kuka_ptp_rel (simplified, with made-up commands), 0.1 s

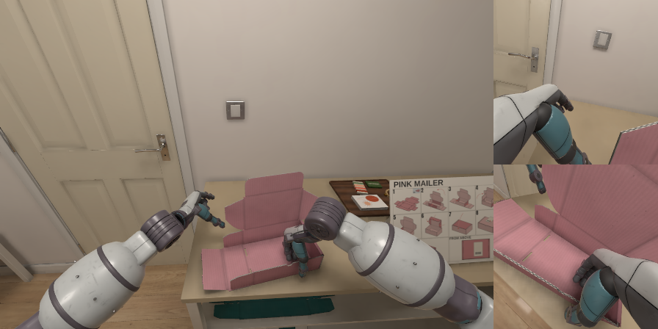R joints 49 49 -36 121 44 -90 41, 574 -227 834, -31 -2 -95, 94 11 -31, 55, tips 21 20 153, 30 96 155, 6 96 155. L joints 56 37 -46 110 16 -46 87, 775 33 916, 32 -66 -68, -95 -26 -19, 78, tips 21 9 153, 21 -125 154, 8 -54 93. Torso joints 472. Base. Camera 206 -11 1456, 85 -11 -52, -13 -99 0

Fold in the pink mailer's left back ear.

R: PTP_REL {A1 0.01, A2 -0.02, A3 -0.02, A4 0.06, A5 -0.04, A6 -0.06, A7 0.05}
R: GRIP(67.0)
L: PTP_REL {A1 -2.58, A2 -1.46, A3 1.56, A4 -0.13, A5 -3.37, A6 0.65, A7 2.41}
L: GRIP(83.9)
